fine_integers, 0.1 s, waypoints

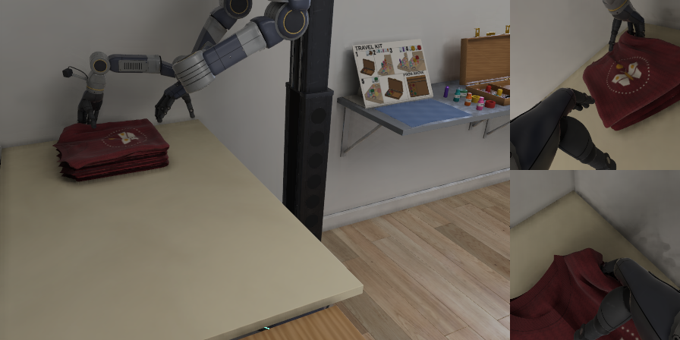R 646 -219 907, 10 52 -85, 36 -81 -46, 96, tips 15 -12 123, 21 106 124, 4 107 125, -12 107 121, -28 105 102. L 362 -54 972, 7 1 -100, -100 -5 -7, 96, tips 15 12 123, 21 -105 124, 4 -106 126, -13 -107 122, -28 -105 102. Base. Camera 660 1410 1505, -33 -83 -45, -93 37 0
64640,-21882,90668,-25677,-4443,-2626,9600,1469,-1220,12264,2060,10616,12398,403,10655,12503,-1222,10685,12128,-2807,10453,10212,36152,-5401,97241,-22379,21267,-732,9600,1484,1184,12294,2107,-10514,12442,362,-10609,12551,-1253,-10697,12154,-2846,-10465,10207,0,0,0

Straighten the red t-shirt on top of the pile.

64566,-20990,91068,-24912,-4431,-2481,9600,1477,-1210,12268,2093,10487,12379,392,10617,12545,-1234,10609,12148,-2790,10407,10213,36207,-5395,97271,-22379,21268,-734,9600,1488,1198,12289,2103,-10543,12431,373,-10501,12551,-1248,-10714,12150,-2850,-10489,10213,4,-6,-4
